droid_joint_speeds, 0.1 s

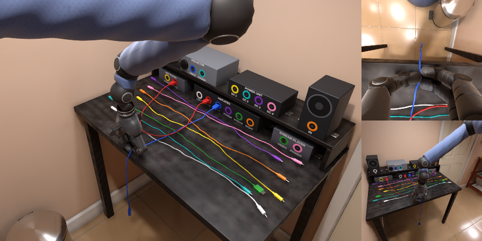R joints 62 84 -101 117 -53 -24 80, 450 -586 7, 7 -6 -100, 81 58 2, 0, tips 0 -12 160, 15 7 161, -15 6 161. Torso joints 832. Base. Camera -411 -650 775, 80 -10 -60, -12 -99 1

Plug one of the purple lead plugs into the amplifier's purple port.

[0.04, 0.05, 0.06, 0.05, -0.11, 0.03, 0.03, 1.00, 0.000, 0.000, 0.000, 0.000, 0.000, 0.000, 0.000, 0.000, 0.000, 0.000, 0.000, 0.000, 0.00]
